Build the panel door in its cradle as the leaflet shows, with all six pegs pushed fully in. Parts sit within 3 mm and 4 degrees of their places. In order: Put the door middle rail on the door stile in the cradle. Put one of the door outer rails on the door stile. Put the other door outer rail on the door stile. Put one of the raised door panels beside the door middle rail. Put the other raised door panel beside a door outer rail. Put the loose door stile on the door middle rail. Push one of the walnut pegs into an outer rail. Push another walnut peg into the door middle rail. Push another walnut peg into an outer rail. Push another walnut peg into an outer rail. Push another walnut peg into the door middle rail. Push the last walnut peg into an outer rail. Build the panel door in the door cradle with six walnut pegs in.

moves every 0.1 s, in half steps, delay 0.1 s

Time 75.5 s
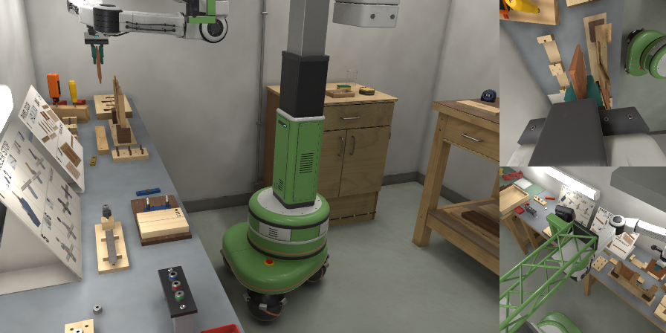C522 R341581725499600500594501534018e376530650

R562480519
R541504512
R519510506
hold
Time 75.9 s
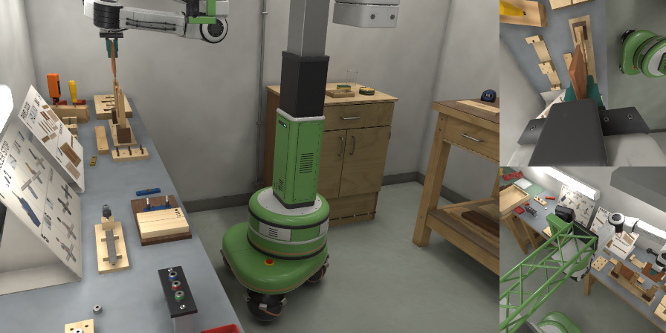C522 R355577728500600500594500534018e376528649

R500500500
hold
hold
R500512500
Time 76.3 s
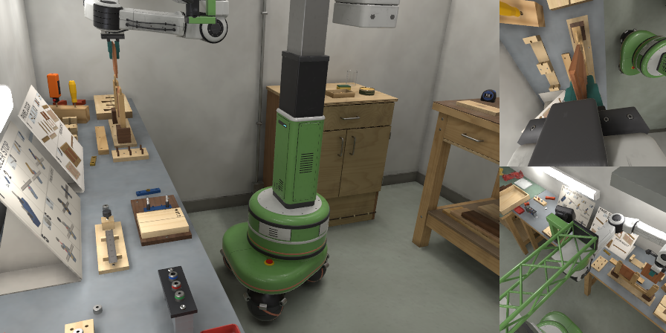C522 R355577729500600500594500534018e376528649

R498524501
R498532501
R501534502
R501534502
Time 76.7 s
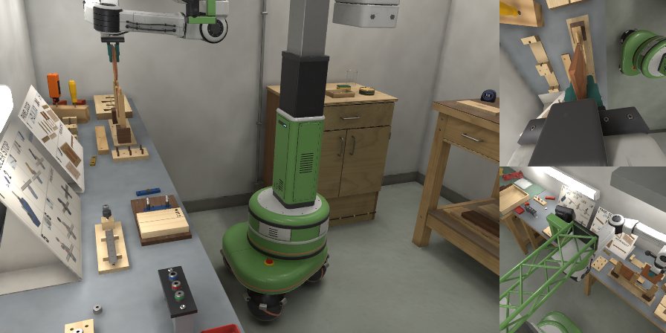C522 R355581729500600500594500534018e376531649

R500536500
R502546499e500522496
R500558500
R500572500
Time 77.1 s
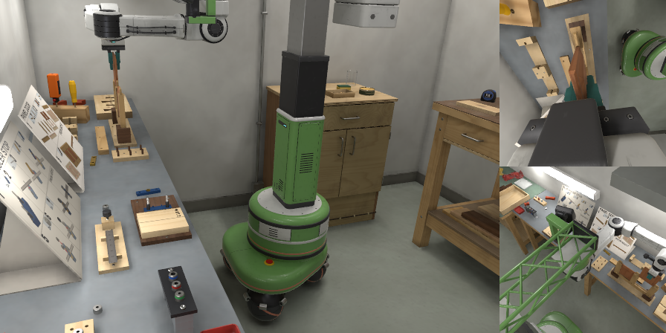C522 R355592729500600500594500534018e376537649

R500584500
R502586499e503542501
R501580502
R500564500
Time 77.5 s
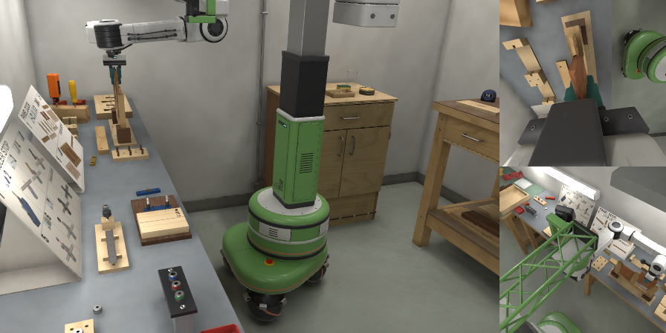C522 R355609729500600500594500534018e376547649

R500548500
R500534500
R500524500
R502512499
